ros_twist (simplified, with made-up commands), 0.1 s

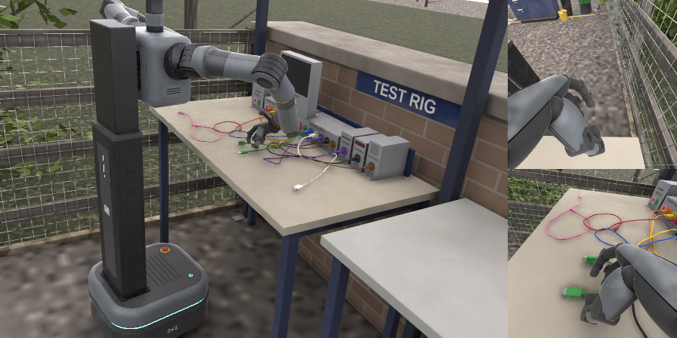R 360 -215 869, -45 15 -88, 42 91 -6, 16, tips 17 24 107, 26 69 109, 6 44 74, -13 40 67. L 280 440 988, 5 47 -88, 97 19 16, 18, tips 17 -22 108, 26 -70 109, 6 -44 75, -13 -40 67. Base. Camera -771 -1588 1568, 59 70 -41, 78 -62 7

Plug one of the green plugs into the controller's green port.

right_twist: {linear: {x: -0.020, y: 0.003, z: -0.014}, angular: {x: 0.00, y: 0.00, z: 0.00}}
right_gripper: {position: 0.016}
right_thumb: {thumb_x: 0.000, thumb_y: 0.000, thumb_z: 0.000}
right_index: {index_x: 0.000, index_y: 0.000, index_z: 0.000}
right_middle: {middle_x: 0.000, middle_y: 0.000, middle_z: 0.000}
right_ring: {ring_x: 0.000, ring_y: 0.000, ring_z: 0.000}
left_twist: {linear: {x: 0.000, y: 0.000, z: 0.000}, angular: {x: 0.00, y: 0.00, z: 0.00}}
left_gripper: {position: 0.018}
left_thumb: {thumb_x: 0.000, thumb_y: 0.000, thumb_z: 0.000}
left_index: {index_x: 0.000, index_y: 0.000, index_z: 0.000}
left_middle: {middle_x: 0.000, middle_y: 0.000, middle_z: 0.000}
left_ring: {ring_x: 0.000, ring_y: 0.000, ring_z: 0.000}
cmd_vel: {linear: {x: 0.000, y: 0.000}, angular: {z: 0.00}}
